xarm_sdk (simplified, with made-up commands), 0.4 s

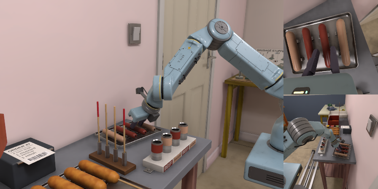R 553 332 42, 57 -13 -82, -21 -98 1, 31. Base. Camera 36 1100 386, 54 -81 -24, -83 -56 1
arm.set_servo_cartesian([552.9, 332.4, 41.8, 179.5, -35.4, -11.8])
arm.set_gripper_position(363)
base.move(0.0, 0.0, 0.0)

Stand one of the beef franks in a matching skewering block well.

arm.set_servo_cartesian([555.1, 335.6, 24.5, 179.6, -35.4, -11.8])
arm.set_gripper_position(198)
base.move(0.0, 0.1, 0.0)
